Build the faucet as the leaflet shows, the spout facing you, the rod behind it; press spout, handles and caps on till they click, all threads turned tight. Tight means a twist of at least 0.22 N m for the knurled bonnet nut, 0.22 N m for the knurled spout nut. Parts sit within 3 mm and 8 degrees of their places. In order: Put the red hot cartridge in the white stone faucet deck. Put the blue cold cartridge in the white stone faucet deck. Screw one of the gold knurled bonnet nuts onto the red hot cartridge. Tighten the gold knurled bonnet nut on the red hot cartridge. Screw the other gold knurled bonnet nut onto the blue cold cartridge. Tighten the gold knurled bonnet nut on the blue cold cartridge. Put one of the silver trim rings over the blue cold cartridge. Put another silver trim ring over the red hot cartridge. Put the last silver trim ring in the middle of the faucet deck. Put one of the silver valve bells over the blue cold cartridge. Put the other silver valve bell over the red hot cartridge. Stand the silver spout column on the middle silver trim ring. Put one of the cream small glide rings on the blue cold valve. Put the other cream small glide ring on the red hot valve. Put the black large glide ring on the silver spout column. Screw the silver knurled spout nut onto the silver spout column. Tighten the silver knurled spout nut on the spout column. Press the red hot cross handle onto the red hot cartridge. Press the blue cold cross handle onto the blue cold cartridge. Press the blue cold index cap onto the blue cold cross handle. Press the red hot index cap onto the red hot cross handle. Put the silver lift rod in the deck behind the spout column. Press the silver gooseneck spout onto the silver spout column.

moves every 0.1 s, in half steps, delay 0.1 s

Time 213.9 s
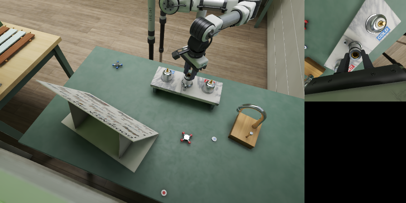C557 R541650381499600500459499591035e607605443

R504502501500550497500
R504500501500540497500
R504500501500536497500
R504500501500536497500
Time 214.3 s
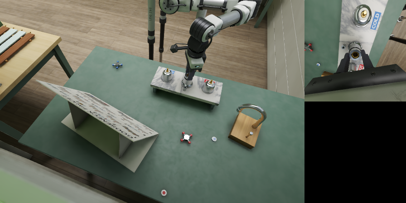C557 R541650381499600501497499600035e606604443

R504502501498536499500
R504502501498536499500
R504500501498536499500
R504500501500538497500
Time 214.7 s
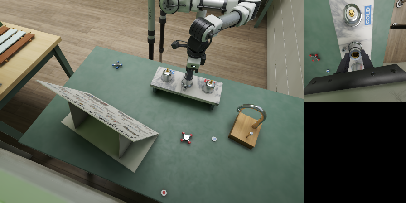C557 R541650381499600501524499597035e607606442

R504500501500538497500e501482506
R502500501498538499500e500468510
R500500503500536500500
R500500503501538498500
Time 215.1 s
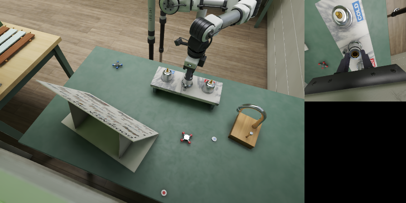C557 R542651381500600500549500587034e607603443

R500500503501538498500
R500500503501528498500
R500500500500494500500
hold
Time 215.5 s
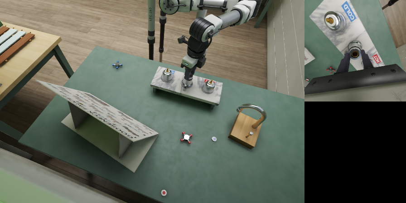C557 R542651381500600500566500575034e606604443

hold
hold
hold
R500500500500498500514
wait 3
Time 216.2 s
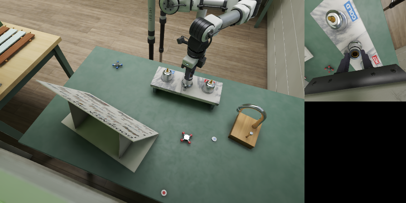C557 R542651381500600500562500579034e606604443

hold
hold
hold
hold
R500480497500498500500
